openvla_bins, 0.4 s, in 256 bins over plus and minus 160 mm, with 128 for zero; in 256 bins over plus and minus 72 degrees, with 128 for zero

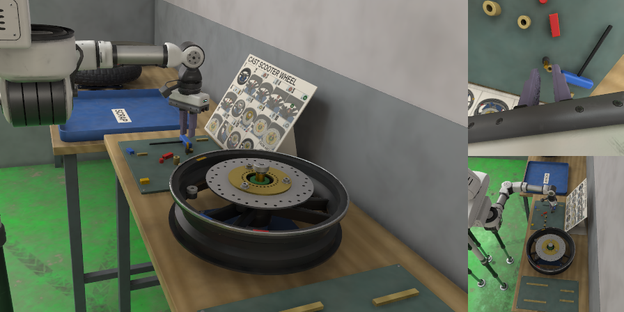R -136 -71 1305, -8 91 40, -84 -28 47, 20. Base. Camera 541, 8 -91 -40

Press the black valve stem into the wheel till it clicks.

127 143 135 130 108 119 45 128 128 128
